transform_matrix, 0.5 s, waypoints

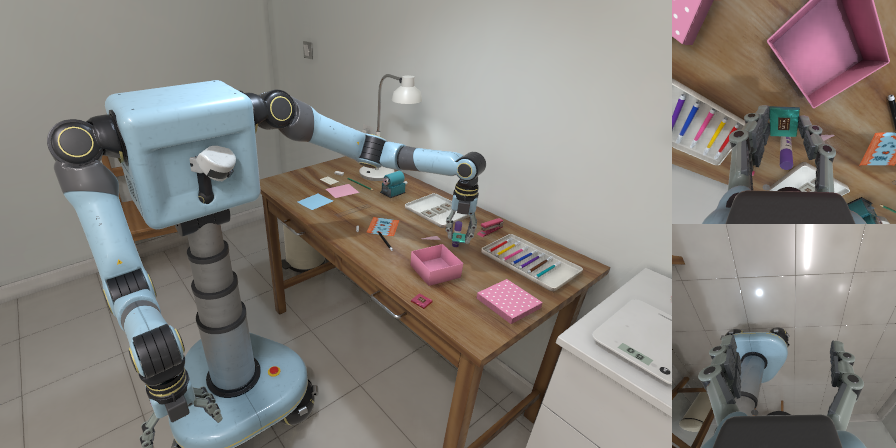R 507 -241 20, -5 0 -100, 0 -100 0, 104. L 413 641 84, 0 1 -100, -81 -59 0, 38. Camera 1073 -269 755, -71 49 -50, 57 82 -1
right matrix: 0.999 0.000 -0.053 0.507 0.000 -1.000 -0.002 -0.241 -0.053 0.002 -0.999 0.020; gripper: 0.104
left matrix: 0.587 -0.809 -0.004 0.413 -0.809 -0.587 0.007 0.641 -0.008 -0.001 -1.000 0.084; gripper: 0.038

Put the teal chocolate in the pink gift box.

left matrix: 0.853 -0.521 -0.011 0.433 -0.521 -0.854 0.000 0.580 -0.009 0.005 -1.000 0.098; gripper: 0.035
